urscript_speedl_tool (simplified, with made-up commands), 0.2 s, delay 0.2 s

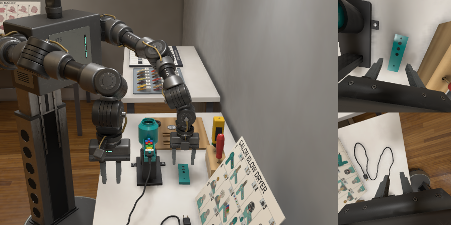R -150 649 921, 0 100 1, -100 0 -7, 29. L 77 828 1304, -1 100 1, 100 1 2, 62. Base. Camera 900, 1 43 90, 100 -2 0

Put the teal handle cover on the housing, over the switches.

right: speedl(in_tool([0.000, 0.000, 0.000, 0.00, 0.00, 0.00]), a=5)
right: rq_move(188)
left: speedl(in_tool([0.002, -0.002, 0.012, 0.00, 0.00, 0.00]), a=5)
left: rq_move(111)
set_base([0.000, 0.000, 0.00])
